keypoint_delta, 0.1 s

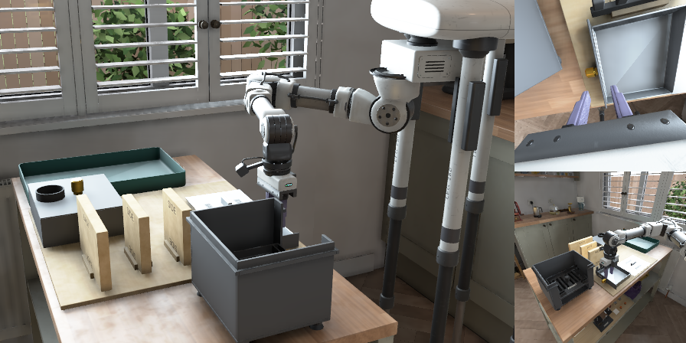R 52 614 1401, 0 100 0, -46 0 89, 38. Base. Camera 711, 0 33 94, 100 -1 0

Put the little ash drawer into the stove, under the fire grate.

R498519501498500498502500500 B500500500
